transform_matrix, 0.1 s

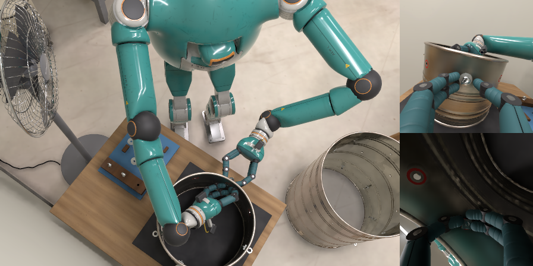R 552 -5 129, -50 75 -43, -34 -63 -70, 6, tips 0 -13 130, 12 7 129, -12 14 131. L 526 5 133, 74 -68 1, -67 -73 17, 24, tips 0 21 145, 12 -20 146, -12 -20 147. Base. Camera 782 -178 1253, -35 9 -93, 15 99 4
right matrix: 0.794 -0.341 -0.503 0.552 0.207 -0.627 0.751 -0.005 -0.571 -0.701 -0.427 0.129; gripper: 0.006; thumb: 0.000 -0.013 0.130; index: 0.012 0.007 0.129; middle: -0.012 0.014 0.131
left matrix: 0.109 -0.667 0.737 0.526 0.126 -0.726 -0.676 0.005 0.986 0.166 0.005 0.133; gripper: 0.024; thumb: 0.000 0.021 0.145; index: 0.012 -0.020 0.146; middle: -0.012 -0.020 0.147
base: 0.000 0.000 0.000

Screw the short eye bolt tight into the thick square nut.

right matrix: 0.795 -0.341 -0.502 0.552 0.206 -0.626 0.752 -0.005 -0.571 -0.701 -0.427 0.129; gripper: 0.000; thumb: 0.000 -0.010 0.128; index: 0.012 0.008 0.130; middle: -0.012 0.010 0.129
left matrix: 0.390 -0.550 0.739 0.525 0.430 -0.600 -0.674 0.004 0.814 0.581 0.003 0.134; thumb: 0.000 0.022 0.145; index: 0.012 -0.019 0.146; middle: -0.012 -0.019 0.146
